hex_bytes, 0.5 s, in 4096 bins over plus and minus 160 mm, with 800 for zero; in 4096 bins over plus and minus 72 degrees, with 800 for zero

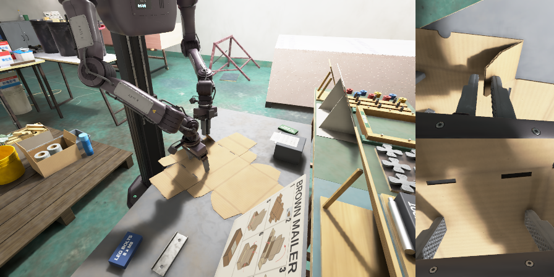R -40 589 686, 17 97 15, -67 0 74, 99. L -9 540 851, 2 96 -26, 76 16 63, 16. Base. Camera 605, 0 56 83, 100 0 0

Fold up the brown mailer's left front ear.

8047FF8008008008001858647B79D0827805804CFF800800800
